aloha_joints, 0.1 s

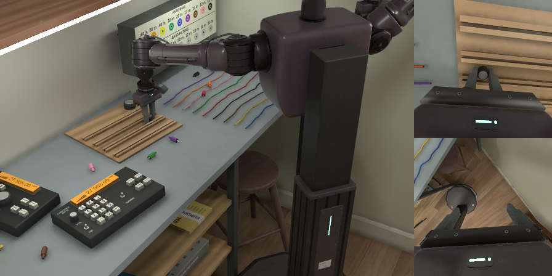R joints 17 135 -7 126 -72 43 123, 326 -394 329, 0 0 -100, 0 -100 0, 110. L joints 82 55 -103 67 -70 4 136, 525 425 24, -1 0 -100, -54 84 0, 24. Torso joints 805. Base. Camera -1244 736 1038, 81 -25 -53, -31 -95 -3
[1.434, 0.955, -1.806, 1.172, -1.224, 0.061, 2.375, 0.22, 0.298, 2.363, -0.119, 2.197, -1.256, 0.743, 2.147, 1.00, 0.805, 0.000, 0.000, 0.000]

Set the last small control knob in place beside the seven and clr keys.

[1.437, 0.959, -1.804, 1.177, -1.229, 0.060, 2.376, 0.00, 0.299, 2.363, -0.120, 2.197, -1.256, 0.743, 2.146, 1.00, 0.805, 0.000, 0.000, 0.000]
